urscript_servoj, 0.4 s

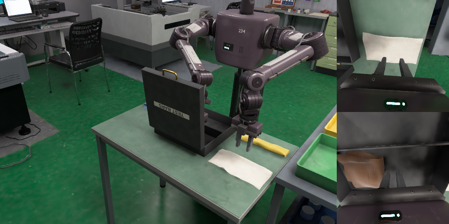R joints 89 -6 -117 64 -68 7 159, 511 40 38, 4 -5 -100, -5 100 -5, 17. L joints 106 44 -126 81 -67 15 125, 549 326 115, 0 0 -100, 1 100 0, 37. Torso joints 709. Base. Camera 1467 732 797, -65 -58 -48, -67 74 1
servoj([1.5519, -0.0978, -2.0336, 1.1134, -1.1786, 0.1254, 2.7729]) # right
rq_move(217) # right
servoj([1.8510, 0.7724, -2.2016, 1.4073, -1.1696, 0.2631, 2.1842]) # left
rq_move(169) # left
set_torso([0.709])
set_base([0.000, 0.000, 0.0000])

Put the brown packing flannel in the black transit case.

servoj([1.5918, -0.0498, -1.9849, 1.1733, -1.2028, 0.1432, 2.7744]) # right
set_base([0.000, 0.000, -0.0001])
